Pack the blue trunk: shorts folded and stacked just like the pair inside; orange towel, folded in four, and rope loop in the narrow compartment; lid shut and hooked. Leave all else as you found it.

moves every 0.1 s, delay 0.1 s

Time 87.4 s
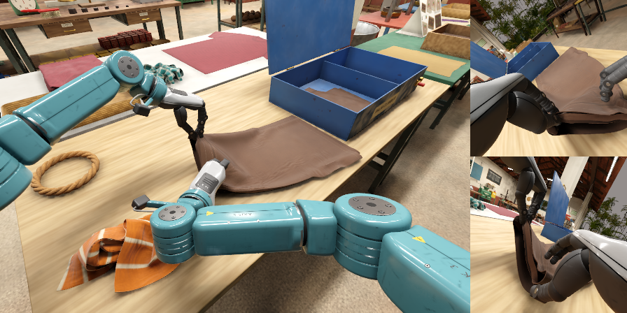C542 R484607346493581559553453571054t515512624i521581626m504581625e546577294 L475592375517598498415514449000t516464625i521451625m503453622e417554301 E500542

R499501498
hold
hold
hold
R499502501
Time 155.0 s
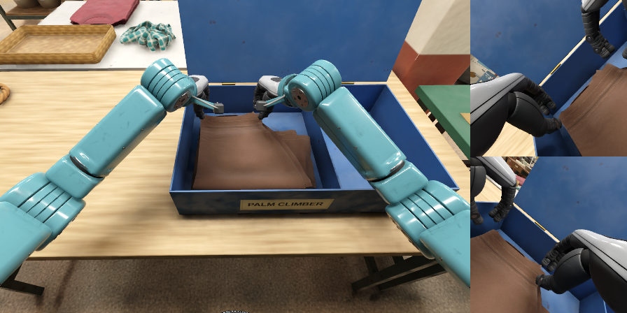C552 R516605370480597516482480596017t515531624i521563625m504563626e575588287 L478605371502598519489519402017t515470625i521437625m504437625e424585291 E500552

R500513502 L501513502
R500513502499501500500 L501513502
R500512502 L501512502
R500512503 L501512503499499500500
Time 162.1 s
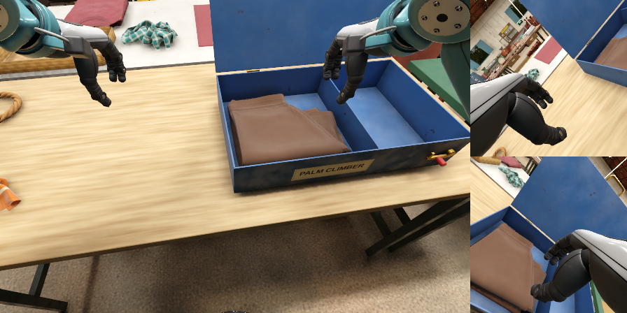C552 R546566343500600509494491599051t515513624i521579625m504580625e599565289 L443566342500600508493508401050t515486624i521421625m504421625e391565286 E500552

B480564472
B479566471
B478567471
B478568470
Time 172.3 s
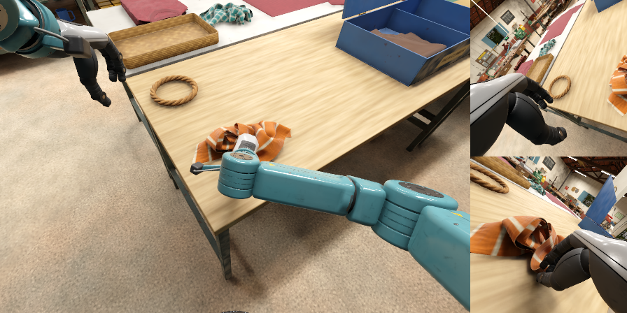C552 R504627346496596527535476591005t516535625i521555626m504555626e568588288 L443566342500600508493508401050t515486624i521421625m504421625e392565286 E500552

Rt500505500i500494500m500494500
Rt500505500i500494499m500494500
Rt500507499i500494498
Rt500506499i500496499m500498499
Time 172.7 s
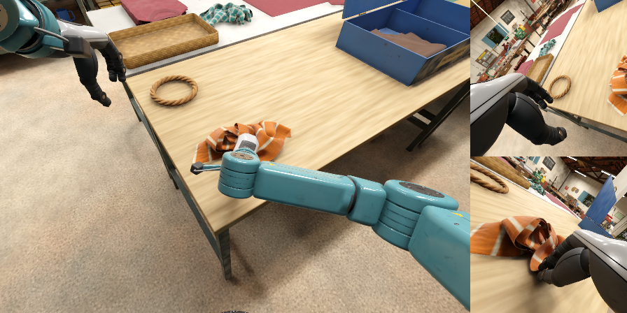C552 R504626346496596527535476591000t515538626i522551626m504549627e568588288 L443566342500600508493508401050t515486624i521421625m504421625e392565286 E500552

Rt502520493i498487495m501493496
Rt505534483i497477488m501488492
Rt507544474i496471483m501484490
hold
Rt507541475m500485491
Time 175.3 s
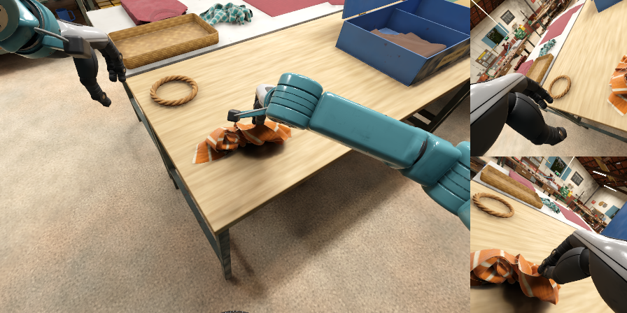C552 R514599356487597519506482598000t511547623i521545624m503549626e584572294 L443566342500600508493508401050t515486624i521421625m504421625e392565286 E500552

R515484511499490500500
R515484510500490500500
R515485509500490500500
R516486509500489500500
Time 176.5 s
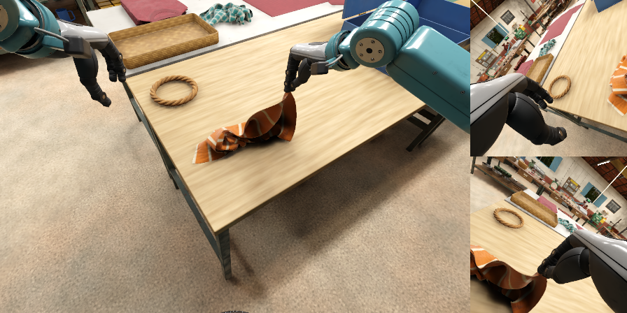C552 R532583366481597512467482593000t511548622i522546624m503550626e601560290 L443566342500600508493508401050t515486624i521421625m504421625e392565286 E500552

R501500501
hold
hold
hold
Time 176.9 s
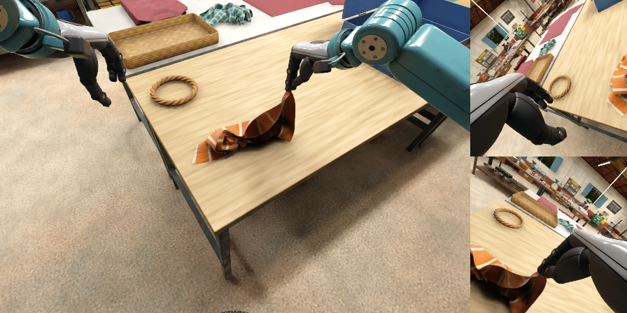C552 R533583367481597512467482593000t511549622i522546624m503550626e601560290 L443566342500600508493508401050t515486624i521421625m504421625e392565286 E500552

hold
hold
hold
hold
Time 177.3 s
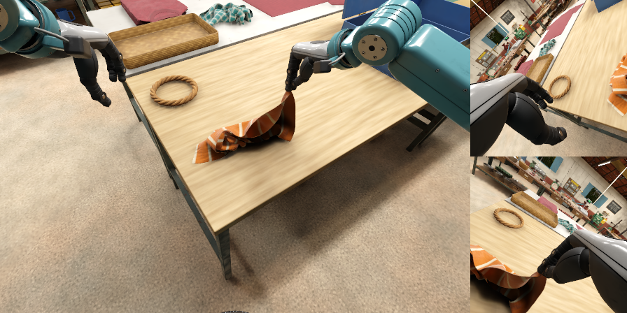C552 R533583367481597512467482593000t511549622i522546624m503550626e601560290 L443566342500600508493508401050t515486624i521421625m504421625e392565286 E500552

hold
hold
hold
hold
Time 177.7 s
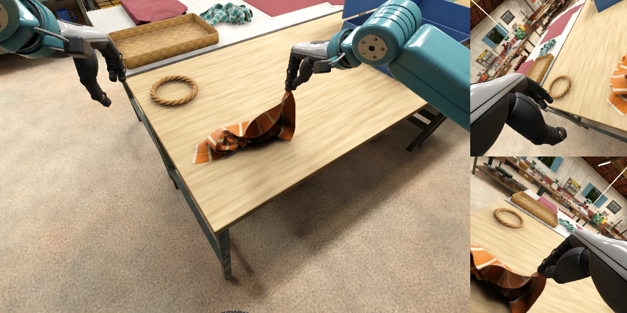C552 R533583367481597512467482593000t511549622i522546624m503550626e601560290 L443566342500600508493508401050t515486624i521421625m504421625e392565286 E500552

hold
hold
hold
L503504500500501500500t500498500i500503500m500502500
L506508500500502500500t500496500i500505500m500504500e497499498
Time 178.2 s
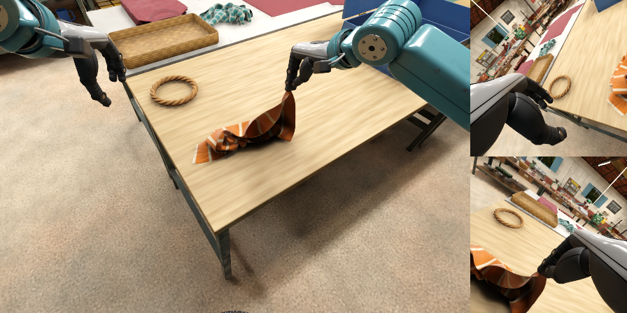C552 R533583367481597512467482593000t511549622i522546624m503550626e601560290 L443566342500600508493508401050t515486624i521421625m504421625e392565286 E500552

L511513500499504500500t500496500i500505500m500504500e496498497
L514517501499506500500t500496500i500505500m500504500e499502498
L516522502499507500500t500496500m500504500e503508498
L518526502499507500500
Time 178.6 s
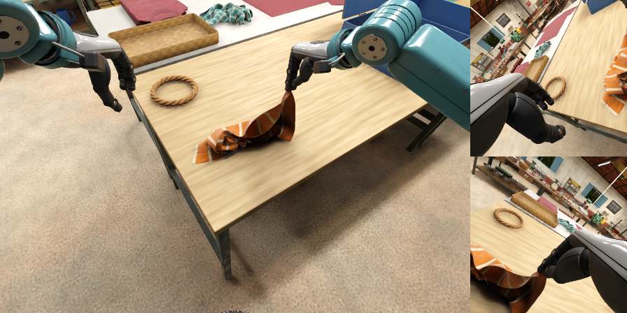C552 R533583367481597512467482593000t511549622i522546624m503550626e601560290 L447571342500600508487508401041t516482624i521426625m504425625e391566285 E500552

L518526502499507500500i500502500m501500500
L519526502499508500500t500489498i500508498m500503499
L518526503499508500500t499500500i500501500m500500501
L517527504499508500500t500493499i500504500m500503500
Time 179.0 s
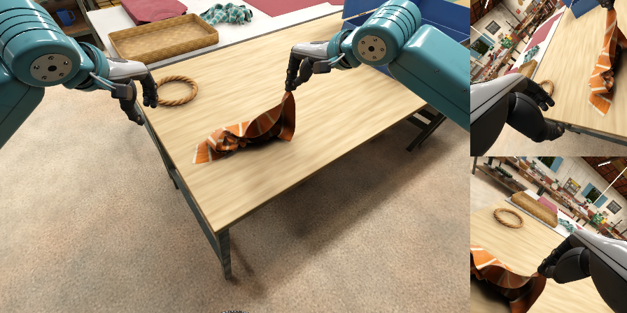C552 R533583367481597512467482593000t511549622i522546624m503550626e601560290 L455582343501600506477506403033t516477624i521431625m504428625e394571284 E500552

L516527505499508500500t500504501i500496501m500500501e510516498
L515527505499508500500t500503501e510516498
L515527506499507500500m500499500
L514527507499507500500
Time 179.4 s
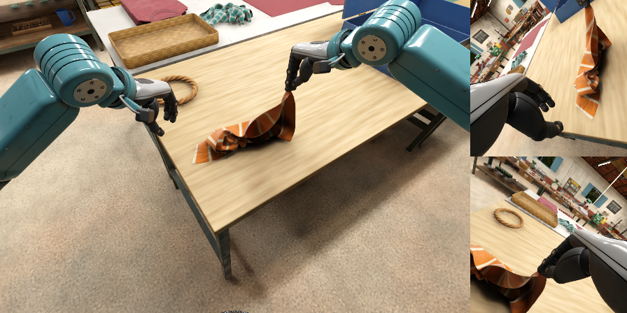C552 R533583367481597512467482593000t511549622i522546624m503550626e601560290 L462593345501600504465504406031t515476624i521430625m504429625e397577284 E500552

L515527508498506500500
L515527509498506501500
L515528509498505501500
L514528509498505501500
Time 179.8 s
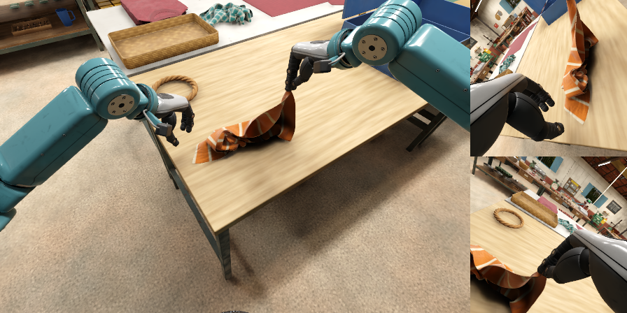C552 R533583367481597512467482593000t511549622i522546624m503550626e601560290 L468604348500600501457501410034t515478624i521429625m504429625e402581284 E500552

L512529508499505501500
L510529507499505501500
L507527505499504500500
L504523503
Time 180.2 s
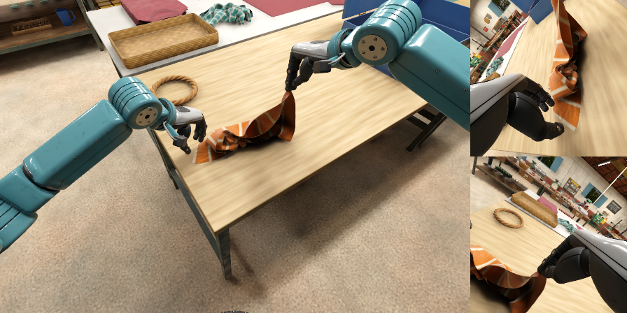C552 R533583367481597512467482593000t511549622i522546624m503550626e601560290 L473617351499600498450498413034t515478624i521429625m504429625e408584285 E500552

L502518501500501500500
L501513501
hold
L500502500
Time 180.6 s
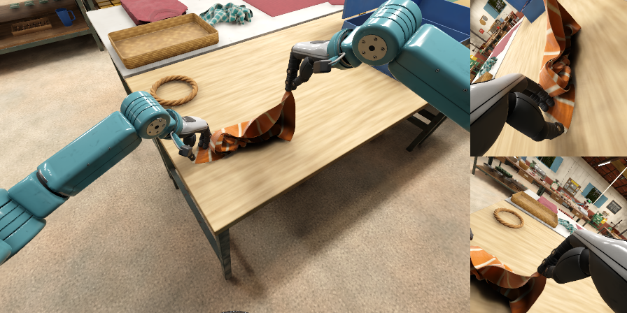C552 R533583367481597512467482593000t511549622i522546624m503550626e601560290 L474625352499600498448497414034t515478624i521429625m504429625e409586284 E500552

hold
hold
hold
L500502500
L500505500
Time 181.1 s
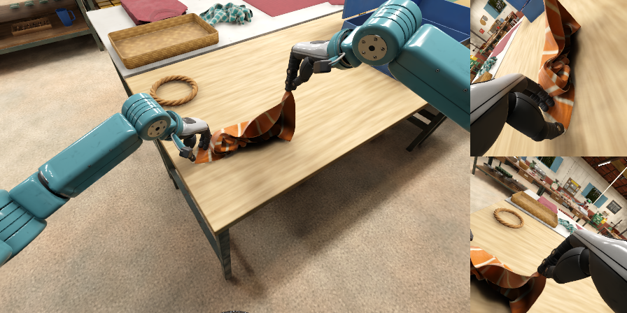C552 R533583367481597512467482593000t511549622i522546624m503550626e601560290 L474625352499600498448498414034t515478624i521429625m504429625e409587284 E500552

L500507500
L500506500
L500504500
hold
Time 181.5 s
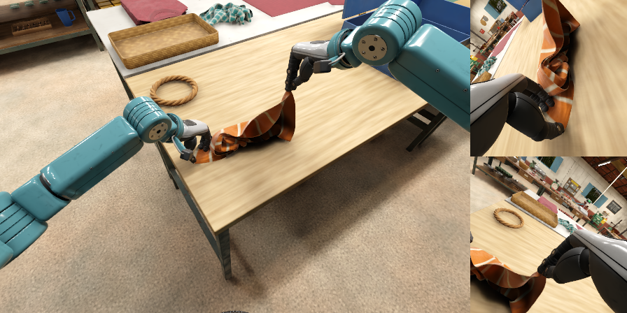C552 R533583367481597512467482593000t511549622i522546624m503550626e601560290 L474627353499600498448498414033t515478624i521430625m504429625e410587283 E500552

hold
Li500499501
Lt500495500i500503500m500504500
L500503501t500494500i500504500
L500503502500500500500i500505500m500505500
L501503502501500500500t500495500i500504500m500505500
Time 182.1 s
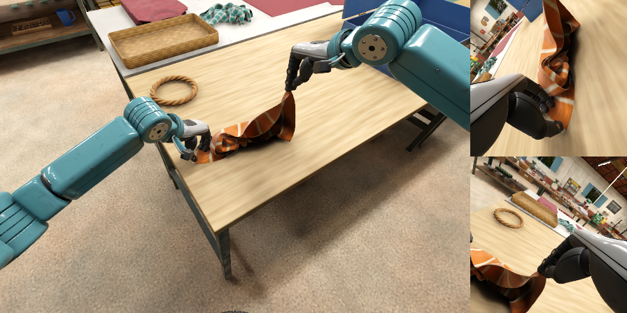C552 R533583367481597512467482593000t511549622i522546624m503550626e601560290 L475627353499600499448498414026t515473625i521432625m504432625e410587283 E500552

L501502502t500496500i500504500m500504500
L501502502501500500500t500496500i500504500m500505500
L501502502501500499500t500495500i500504500m500505500
L501502502i500504500m500505500
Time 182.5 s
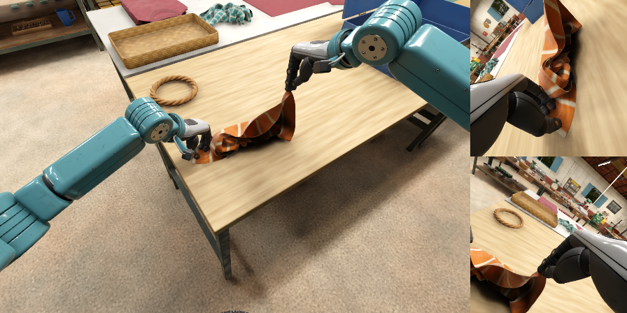C552 R533583367481597512467482593000t511549622i522546624m503550626e601560290 L475627354500600501448501414016t515468625i521438625m504438625e410588283 E500552

L500502502t500495500i500504500m500505500
L501502502500500500500t500495500i500504500m500505500
L501502502t500495500i500504500m500505500
Lt500494499i500504500m500505500
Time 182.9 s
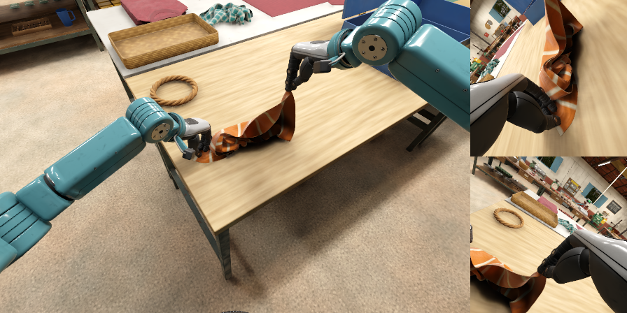C552 R533583367481597512467482593000t511549622i522546624m503550626e601560290 L476627355501600501448502414006t516464625i521443625m504444625e411588283 E500552

Lt499494500i500504501m500505500
Lt499494500i500504501m500505500
Lt500494500i500506500m500506500
Lt500494499i500507498
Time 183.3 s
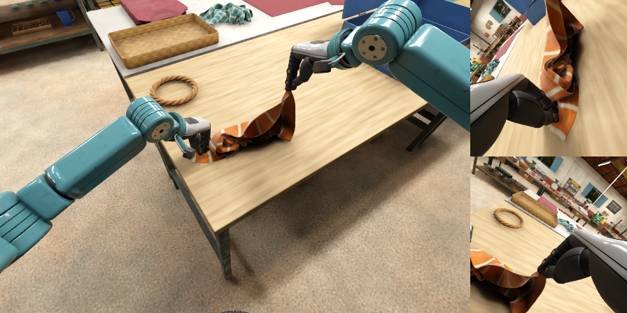C552 R533583367481597512467482593000t511549622i522546624m503550626e601560290 L476627355501600501448502414000t515458625i521447626m504449626e411588284 E500552

Lt501486495i499511496m500505498
Lt503470486i498521491m501509494
Lt506458475i496529484m502514491
Lt507459475
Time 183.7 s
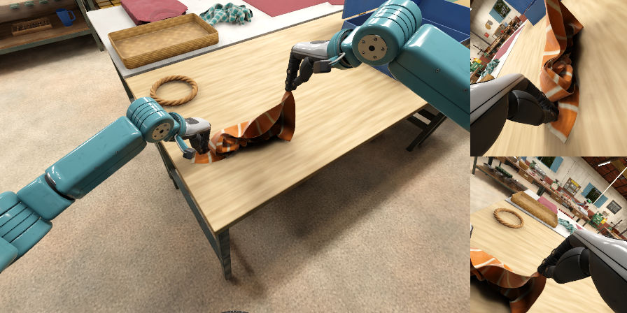C552 R533583367481597512467482593000t511549622i522546624m503550626e601560290 L476627355501600501448502414000t513455624i521450625m504452625e411588284 E500552

Li497527484
Lt508462477
Li496525485
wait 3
L499498499501499500500
L498495499
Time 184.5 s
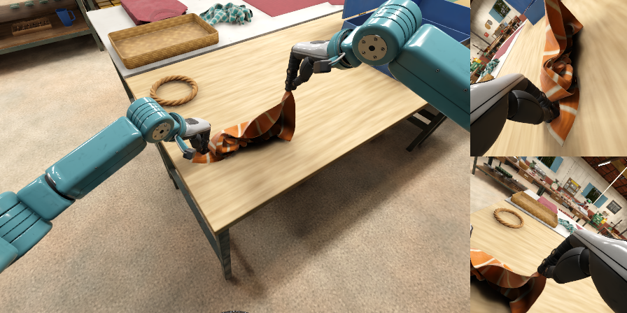C552 R533583367481597512467482593000t511549622i522546624m503550626e601560290 L476627355501600501448502414000t513451623i521454624m503452625e411588284 E500552

L498490498501499499500
L498485498501499499500t508464478
L497482496501498499500
L497480496502498499500
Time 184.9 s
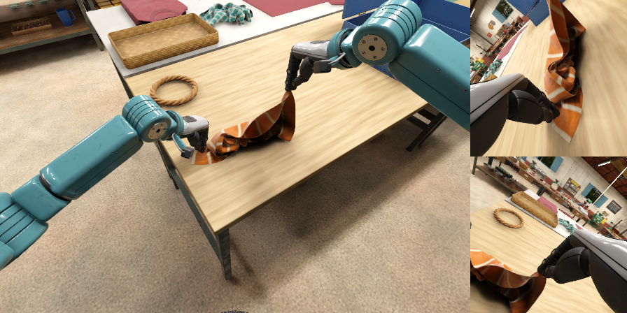C552 R533583367481597512467482593000t511549622i522546624m503550626e601560290 L475624354502600503450503414000t513451623i521454624m503452625e410587283 E500552

L498480496502498498500t502506501i500496501m501497500
L498479496502498497500t501507501i501496502
L498479496501498497500i501497501
L498480495501498497500t501496497i500505498m500501499
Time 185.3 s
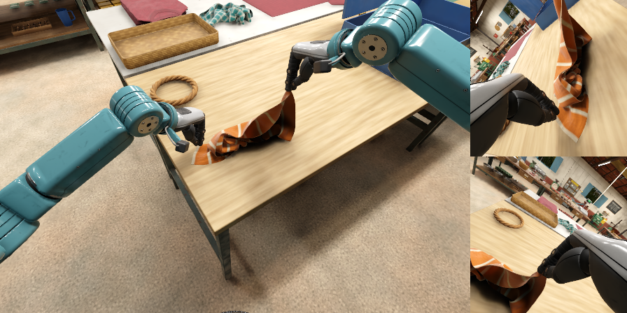C552 R533583367481597512467482593000t511549622i522546624m503550626e601560290 L474615353504600506453507412000t513454623i522449626m503450625e407586283 E500552

L498479496501498497500t500499499i500502499m499500500
L499480496502498497500t500501500i500499500m499499501
L500481496502498497500t500501500i500499501e494494501
L500484496501498497500i501498501
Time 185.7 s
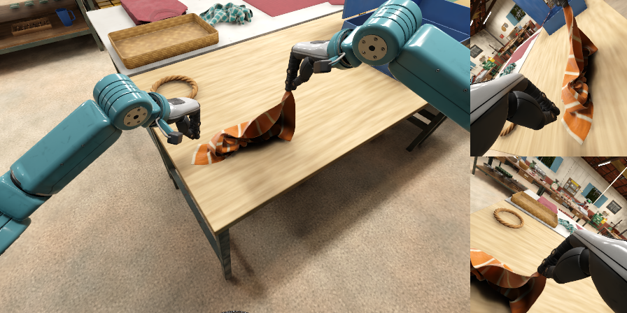C552 R533583367481597512467482593000t511549622i522546624m503550626e601560290 L474606351509599508455511411000t513455623i523451625m503450625e405585282 E500552

L500488497
L500492499500499498500t500499499i500501500
L500496499i500501500
hold
